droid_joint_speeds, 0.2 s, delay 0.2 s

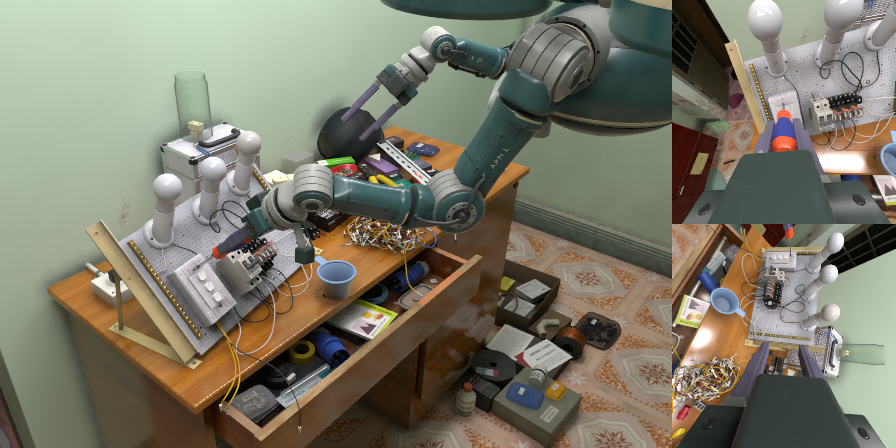R joints 53 8 -57 88 -137 64 128, 439 96 431, 43 57 -69, 75 19 63, 42. L joints 16 12 48 87 -154 70 131, 407 467 335, 73 13 -67, 8 -99 -11, 25. Torso joints 684. Camera -317 1025 909, 56 -65 -51, -75 -66 0

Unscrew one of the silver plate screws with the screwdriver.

[0.00, 0.00, 0.00, 0.00, 0.00, 0.00, 0.00, 0.47, 0.03, -0.01, 0.02, 0.00, -0.05, 0.03, 0.13, 1.00, 0.000]
